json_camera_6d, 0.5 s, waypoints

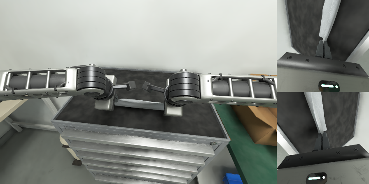R 115 44 468, 7 26 96, 10 -96 25, 2. L -96 28 487, 7 26 96, -10 96 -25, 2. Base. Head 3 40. Camera 1000, 0 -77 -64
{"right": {"position": [0.115, 0.044, 0.468], "rotation": [-0.993, -0.082, 0.090, 0.102, -0.963, 0.248], "gripper": 0.002}, "left": {"position": [-0.096, 0.028, 0.487], "rotation": [0.993, 0.077, -0.094, -0.098, 0.963, -0.252], "gripper": 0.002}, "base": [0.000, 0.000, 0.000], "head": [0.052, 0.699]}

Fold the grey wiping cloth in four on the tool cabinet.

{"right": {"position": [0.112, 0.077, 0.463], "rotation": [-0.993, -0.078, 0.093, 0.084, -0.995, 0.059], "gripper": 0.000}, "left": {"position": [-0.099, 0.062, 0.482], "rotation": [0.993, 0.079, -0.093, -0.085, 0.994, -0.067], "gripper": 0.000}, "base": [0.000, 0.000, 0.000], "head": [0.053, 0.702]}
